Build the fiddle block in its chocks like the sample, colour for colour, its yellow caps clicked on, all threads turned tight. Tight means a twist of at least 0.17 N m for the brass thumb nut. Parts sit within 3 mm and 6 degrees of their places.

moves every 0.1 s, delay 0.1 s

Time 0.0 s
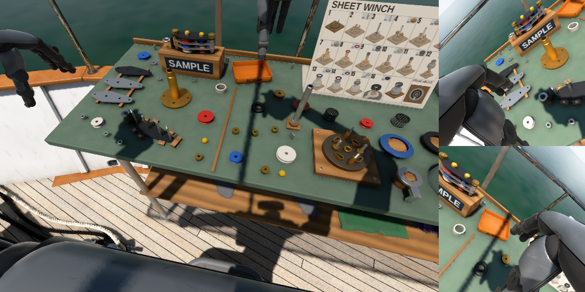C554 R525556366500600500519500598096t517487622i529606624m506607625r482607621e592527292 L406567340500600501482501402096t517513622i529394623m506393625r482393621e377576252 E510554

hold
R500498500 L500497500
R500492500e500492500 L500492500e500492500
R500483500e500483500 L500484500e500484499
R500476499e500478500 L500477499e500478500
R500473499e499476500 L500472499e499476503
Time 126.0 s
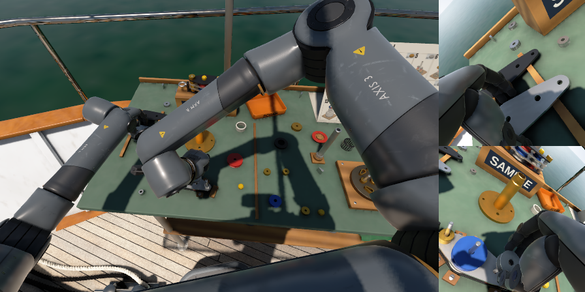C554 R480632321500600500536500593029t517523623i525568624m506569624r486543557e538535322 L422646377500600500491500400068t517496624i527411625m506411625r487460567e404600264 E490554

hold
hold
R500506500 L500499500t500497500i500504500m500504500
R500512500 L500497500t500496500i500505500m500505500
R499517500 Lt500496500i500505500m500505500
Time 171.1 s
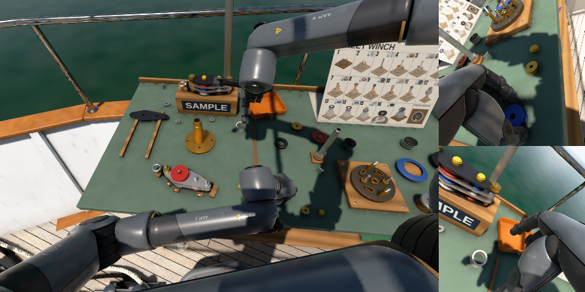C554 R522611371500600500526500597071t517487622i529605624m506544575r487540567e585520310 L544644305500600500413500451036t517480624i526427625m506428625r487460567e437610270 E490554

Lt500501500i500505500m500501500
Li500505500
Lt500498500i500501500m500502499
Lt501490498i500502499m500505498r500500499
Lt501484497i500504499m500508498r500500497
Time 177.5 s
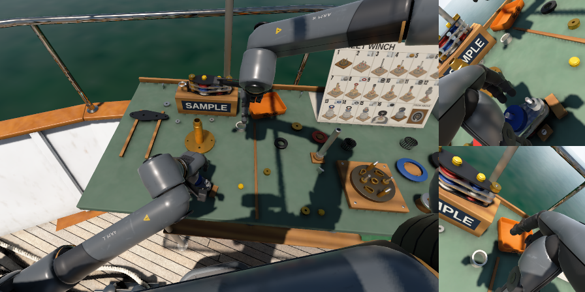C554 R522611371500600500526500597071t517487622i529605624m506544575r487540567e585520310 L483635320500600500465500406068t516496624i527412625m506411625r487460566e404610243 E490554

L495482507
L489474516500498500500
L483471524500497500500
L475477533500496500500
L470488539500496500500e492487517
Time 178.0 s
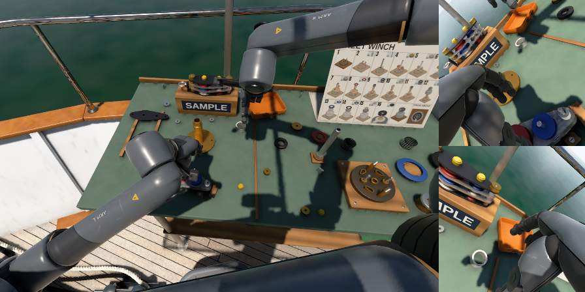C554 R522611371500600500526500597071t517487622i529605624m506544575r487540567e585520310 L477624328501600500467500405068t516496624i527412625m506411625r487460566e403608249 E490554

L468495542500496500500
L467499543500495500500
L467502542501495500500
L467504542501495500500
L468506541501495500500
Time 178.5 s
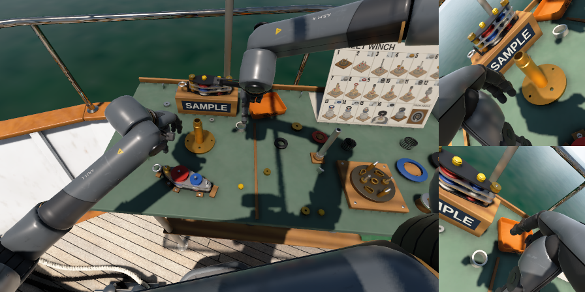C554 R522611371500600500526500597071t517487622i529605624m506544575r487540567e585520310 L458623352500600500476500403068t516496624i527412625m506411625r487460566e400601259 E490554

L468508541501495500500
L468509541501495500500
L468510541501496501500
L468510541501496501500
L467509541501495500500
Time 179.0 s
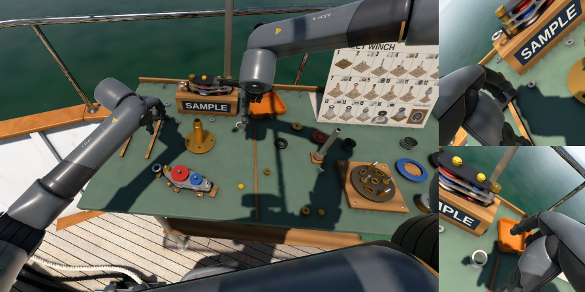C554 R522611371500600500526500597071t517487622i529605624m506544575r487540567e585520310 L443628372500600500483500401068t516496624i527411625m506411625r487460566e402597267 E490554

L467509541501495500500
L468509540501495500500
L470507538501496501500
L474506533501496501500
L484511520
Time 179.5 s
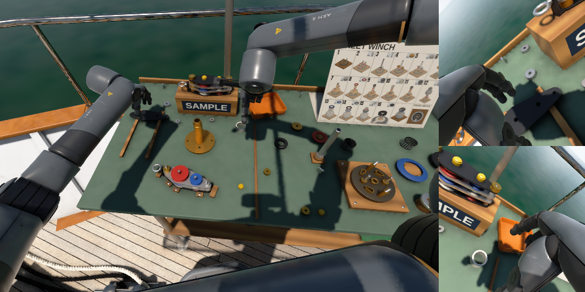C554 R522611371500600500526500597071t517487622i529605624m506544575r487540567e585520310 L426633394501600499491499400068t516496624i527411625m506411625r487460566e408589280 E490554

L494516507
L500512501
hold
hold
hold
L500501499
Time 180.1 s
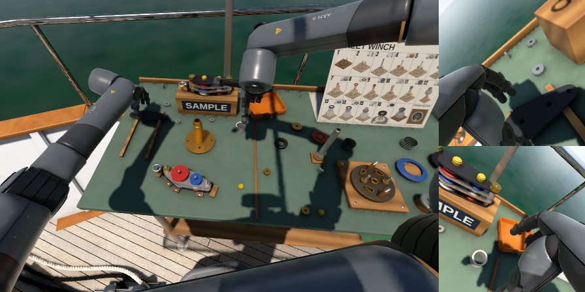C554 R522611371500600500526500597071t517487622i529605624m506544575r487540567e585520310 L424638398500600500492500400068t516496624i527411625m506411625r487460566e412587284 E490554

L500502500
L501504500
L502504501
L502505501500501500500
L502504501
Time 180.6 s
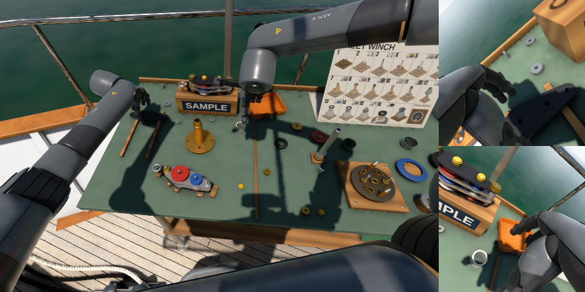C554 R522611371500600500526500597071t517487622i529605624m506544575r487540567e585520310 L424639398500600500493500400068t516496624i527411625m506411625r487460566e413587284 E490554

L501505500
L501505500
L501505500
L501505500
L501505500
